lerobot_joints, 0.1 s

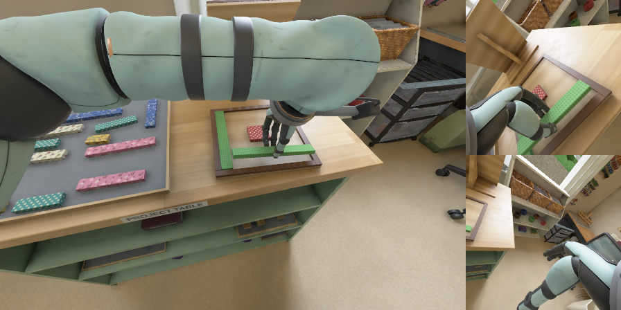R joints 152 114 -70 133 -137 150 -157, 405 -335 985, -1 10 -99, 82 -56 -7, 81, tips 13 -10 103, 18 89 104, 3 90 105. L joints 135 27 -82 85 120 -114 131, 567 -86 826, -19 4 -98, -97 -15 18, 20, tips 12 -23 105, 19 -56 105, 3 -56 106. Torso joints 36. Base. Camera 324 -2 1094, 64 0 -77, 0 -100 0
{"right_j1.pos": 152.2, "right_j2.pos": 114.3, "right_j3.pos": -70.1, "right_j4.pos": 133.3, "right_j5.pos": -137.4, "right_j6.pos": 149.8, "right_j7.pos": -157.5, "right_grip.pos": 100, "right_thumb_x.pos": 12.6, "right_thumb_y.pos": -10.3, "right_thumb_z.pos": 103.3, "right_index_x.pos": 17.8, "right_index_y.pos": 89.0, "right_index_z.pos": 104.3, "right_middle_x.pos": 3.4, "right_middle_y.pos": 89.6, "right_middle_z.pos": 105.3, "left_j1.pos": 134.7, "left_j2.pos": 27.1, "left_j3.pos": -81.7, "left_j4.pos": 84.9, "left_j5.pos": 120.2, "left_j6.pos": -113.7, "left_j7.pos": 130.6, "left_grip.pos": 25, "left_thumb_x.pos": 12.5, "left_thumb_y.pos": -23.2, "left_thumb_z.pos": 104.7, "left_index_x.pos": 18.6, "left_index_y.pos": -55.6, "left_index_z.pos": 105.4, "left_middle_x.pos": 3.4, "left_middle_y.pos": -56.1, "left_middle_z.pos": 105.6, "t1.pos": 36.5, "forward.pos": 0.0, "left.pos": 0.0, "turn_left.pos": 0.0}

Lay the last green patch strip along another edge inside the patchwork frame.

{"right_j1.pos": 152.2, "right_j2.pos": 114.3, "right_j3.pos": -70.1, "right_j4.pos": 133.3, "right_j5.pos": -137.4, "right_j6.pos": 149.8, "right_j7.pos": -157.4, "right_grip.pos": 100, "right_thumb_x.pos": 12.6, "right_thumb_y.pos": -10.3, "right_thumb_z.pos": 103.3, "right_index_x.pos": 17.8, "right_index_y.pos": 89.0, "right_index_z.pos": 104.3, "right_middle_x.pos": 3.4, "right_middle_y.pos": 89.6, "right_middle_z.pos": 105.3, "left_j1.pos": 134.4, "left_j2.pos": 26.9, "left_j3.pos": -82.1, "left_j4.pos": 85.2, "left_j5.pos": 119.9, "left_j6.pos": -113.4, "left_j7.pos": 131.4, "left_grip.pos": 7, "left_thumb_x.pos": 13.2, "left_thumb_y.pos": -34.0, "left_thumb_z.pos": 101.8, "left_index_x.pos": 18.2, "left_index_y.pos": -49.4, "left_index_z.pos": 104.0, "left_middle_x.pos": 3.8, "left_middle_y.pos": -51.3, "left_middle_z.pos": 103.9, "t1.pos": 36.5, "forward.pos": -0.2, "left.pos": 0.0, "turn_left.pos": 0.0}
